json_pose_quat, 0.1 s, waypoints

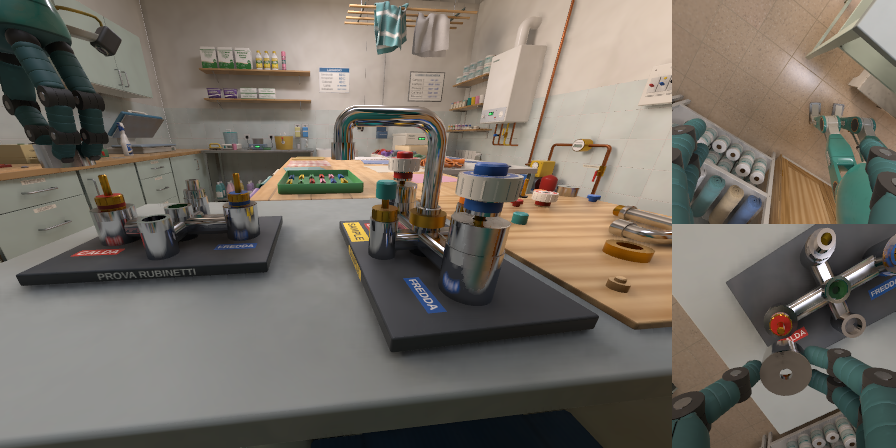R 575 10 1000, -2 -1 -100, -85 -52 2, 33, tips 0 -25 145, 12 25 146, -12 25 147. L 301 380 1116, 0 0 -100, 0 -100 0, 126, tips 0 75 145, 12 -74 147, -12 -74 147. Base. Head -38 20. Camera 176 -57 1007, 74 -58 -34, -62 -79 0
{"right": {"position": [0.575, 0.010, 1.000], "rotation": [0.009, 0.871, -0.491, -0.008], "gripper": 0.033, "thumb": [0.000, -0.025, 0.145], "index": [0.012, 0.025, 0.146], "middle": [-0.012, 0.025, 0.147]}, "left": {"position": [0.301, 0.380, 1.116], "rotation": [0.001, -1.000, 0.000, -0.002], "gripper": 0.126, "thumb": [0.000, 0.075, 0.145], "index": [0.012, -0.074, 0.147], "middle": [-0.012, -0.074, 0.147]}, "base": [0.000, 0.000, 0.000], "head": [-0.665, 0.349]}

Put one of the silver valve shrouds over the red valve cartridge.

{"right": {"position": [0.589, -0.009, 0.992], "rotation": [0.010, 0.869, -0.495, -0.005], "gripper": 0.019, "thumb": [0.000, -0.009, 0.140], "index": [0.012, 0.013, 0.142], "middle": [-0.012, 0.013, 0.143]}, "left": {"rotation": [0.000, -1.000, 0.000, 0.000]}, "head": [-0.662, 0.348]}
